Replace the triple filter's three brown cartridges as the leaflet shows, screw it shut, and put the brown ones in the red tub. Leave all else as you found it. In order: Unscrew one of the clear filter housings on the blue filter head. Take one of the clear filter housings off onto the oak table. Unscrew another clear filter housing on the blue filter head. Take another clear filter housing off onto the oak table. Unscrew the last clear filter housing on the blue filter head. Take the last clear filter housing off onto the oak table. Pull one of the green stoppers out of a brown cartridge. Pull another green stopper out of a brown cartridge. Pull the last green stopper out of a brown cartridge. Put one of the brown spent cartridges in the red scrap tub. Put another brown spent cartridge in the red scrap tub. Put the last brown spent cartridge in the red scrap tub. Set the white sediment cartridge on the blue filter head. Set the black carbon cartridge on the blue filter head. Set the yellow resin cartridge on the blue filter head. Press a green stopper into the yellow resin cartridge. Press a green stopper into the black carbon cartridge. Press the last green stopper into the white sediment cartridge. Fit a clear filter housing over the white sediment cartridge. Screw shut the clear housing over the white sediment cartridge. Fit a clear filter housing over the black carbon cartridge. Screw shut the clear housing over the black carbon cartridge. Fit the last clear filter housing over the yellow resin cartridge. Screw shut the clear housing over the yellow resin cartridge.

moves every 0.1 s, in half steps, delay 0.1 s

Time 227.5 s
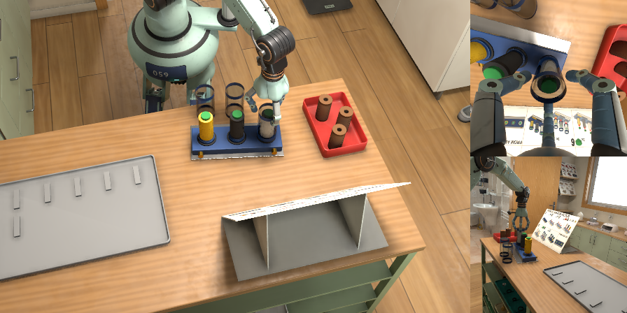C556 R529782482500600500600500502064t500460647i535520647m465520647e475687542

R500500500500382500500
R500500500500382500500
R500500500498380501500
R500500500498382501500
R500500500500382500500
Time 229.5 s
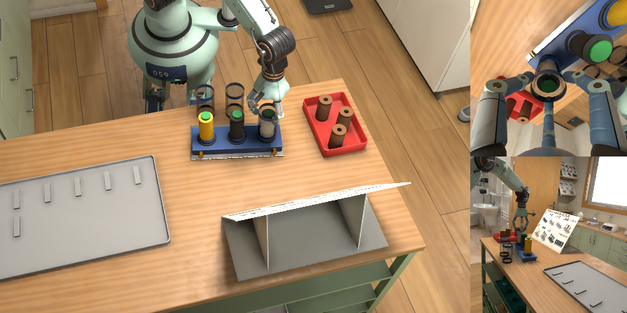C556 R529782482500600500472500596053t500464647i530516648m471517648e475687542

R499502498500616500500t500529488i468483482m532482481
R499500498500618500500t500527489i470484484
R500500500500620500500i470483484m531482483
R498500501500620500500t500525490
R498500501500618500500
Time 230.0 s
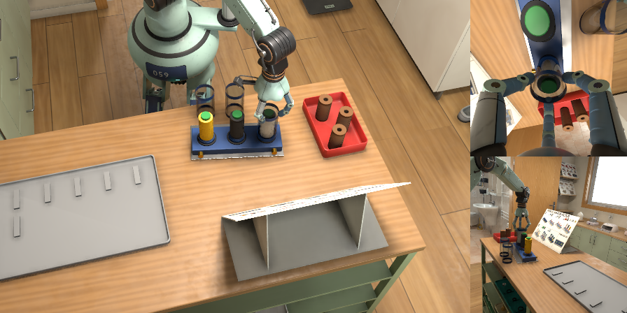C556 R529783482500600500573500568051t500466646i529516646m471516647e475687542

R498500501500620500500
R498498501499620498500
R498498501499618498500
R499500503500620500500
R499500503500620500500
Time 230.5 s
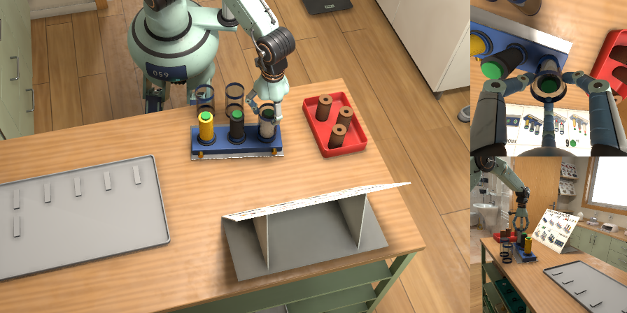C556 R529783481500600500593500464051t500467646i529517646m471517647e475687542

R499498503500620500500
R499498503500620500500
R501500502500618500500
R501500502499618498500
R501498502499622498500
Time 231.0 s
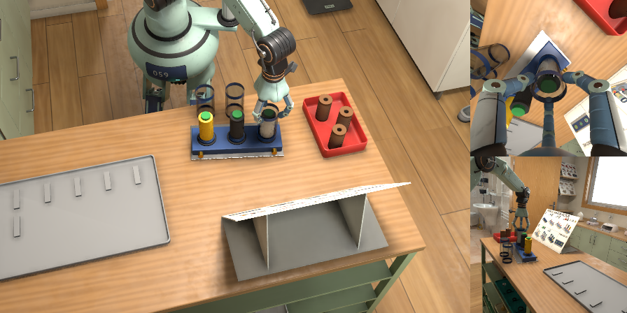C556 R529783481500600500510500400051t500467646i529517646m471517647e475687542

R501498502500622500500
R501500502500618500500
R501500502500618500500
R501498502500620500500
R500500500500618500500
